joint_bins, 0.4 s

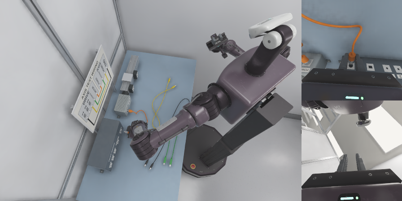R joints -9 27 -5 120 -34 77 -59, 326 -117 1395, -22 51 83, -31 -84 44, 24. L joints 48 84 -106 99 -12 -32 132, 355 513 899, 36 30 -88, -65 76 0, 20. Torso joints 930. Base. Camera -65 580 2149, 38 -24 -90, -61 -79 -4

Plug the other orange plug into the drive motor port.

128 128 128 128 128 128 128 56 129 126 130 124 124 130 131 1 128 128 128 128
